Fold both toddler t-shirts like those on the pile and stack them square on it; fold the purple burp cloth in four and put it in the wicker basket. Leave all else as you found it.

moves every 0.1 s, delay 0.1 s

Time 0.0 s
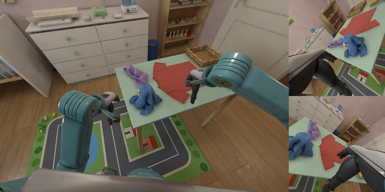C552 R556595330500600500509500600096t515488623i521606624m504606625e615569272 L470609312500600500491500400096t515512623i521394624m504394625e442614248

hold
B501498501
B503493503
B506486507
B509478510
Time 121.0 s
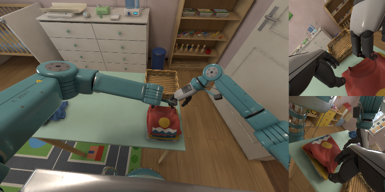C552 R549623328500600500401500488042t515519624i521575625m504575626e603584272 L515623335500600500499500400042t515482624i521424625m504425625e443558309

R500495500 L500494500
hold
hold
hold
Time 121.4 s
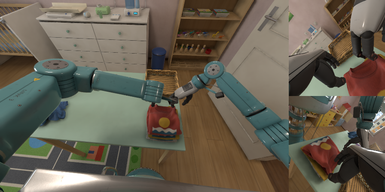C552 R549620328500600500401500488042t515519624i521575625m504575626e603583273 L516620335500600500499500400042t515482624i521424625m504425625e443557309

R499499499500501500500 L498499499500502500500i500501500e497495501
R498499499500502500500 L495498497500504500500t500495500i500503500m500501500
R496498498500504500500 L491497495500507500500t500498500i500501500m500502500
R494498497500505500500 L487497493500510500500t500497500i500502500m500501500
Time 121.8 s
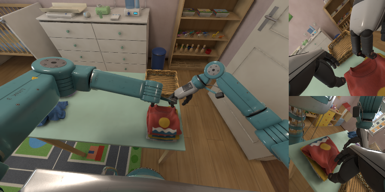C552 R548620328500600500401500489042t515519624i521575625m504575626e604583272 L514620334500600500496500400041t515481624i521425625m504425625e442556309

R493497496500505500500 L485496491500512500500t501490498i500507499m500504499
R493497495500505500500 L484496490499513500500t500499500i500501500m500501500
R492497495500506501500 L483495490499514500500t501492499i500505500m500503500
R492497496500506501500 L483495490500515500500t499504501i500498501m500500501
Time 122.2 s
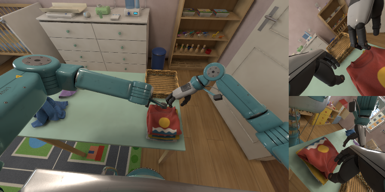C552 R546619326500600500400500497042t515519624i521575625m504575626e604584271 L508619331500600500480500402030t516474623i521430625m504428625e431554309

R492497495500506500500 L483495490500514500500
R492496495500506500500 L483496490500514500500e473489493
R492496495500506500500 L483495490500514500500
R492497496500506500500 L483495489499514500500
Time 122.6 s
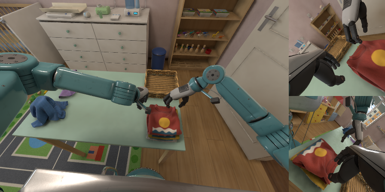C552 R542618324500600500400500506042t515519624i521575625m504575626e605585269 L501617326500600500459500409034t515477624i521429626m504428625e419550306

R492497496500506500500 L482496489499514500500t500501500
R491497496500506500500 L483495490500514500500
R492497495500506500500 L483495490500514500500
R492497495500506500500 L483495490499514500500
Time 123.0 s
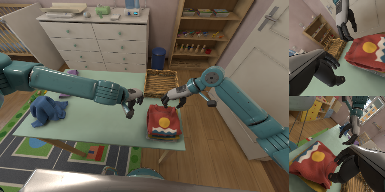C552 R539616323500600500401500515042t515519624i521575625m504575626e605586268 L494614322500600500441500420035t515478624i521429626m504428625e408546301

R492496495500506500500 L483495490499514500500
R492496496500506500500 L483495490500514501500
R492497496500506500500 L482496490500514501500e481486486
R492497495500506501500 L483496490499515500500e483485486
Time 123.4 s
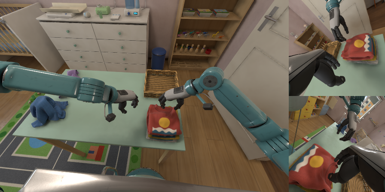C552 R535615321500600500403500524042t515519624i521575625m504575626e604587267 L486612317500600500425500434035t515478624i521429626m504428625e398542295

R492497495500506501500 L483495490499514500500e483486485
R492497495500506500500 L483495490500514500500e485486485
R492497495500506500500 L483495490500514500500e486487485
R492497496500506500500 L483496490500514500500e486493484
